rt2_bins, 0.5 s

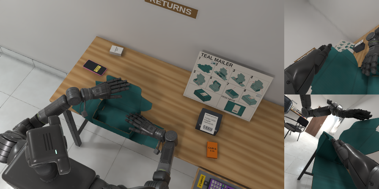R 472 -115 807, -1 60 -80, 13 79 59, 30, tips 56 104 75, 27 144 96, 4 153 102, -18 145 97, -40 123 85. L 521 33 1012, 55 -43 -71, -41 61 -68, 28, tips 56 -104 74, 26 -143 97, 4 -151 106, -17 -142 101, -40 -120 88. Base. Camera -139 -363 2257, 49 19 -85, 43 -90 5

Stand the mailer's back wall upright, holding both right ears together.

0 129 128 128 128 128 128 171 127 128 127 128 128 128 128 128 128 128 128 128 128 128 127 150 119 135 128 128 128 180 128 128 128 128 128 128 128 128 128 128 128 128 128 128 128 128 128 128
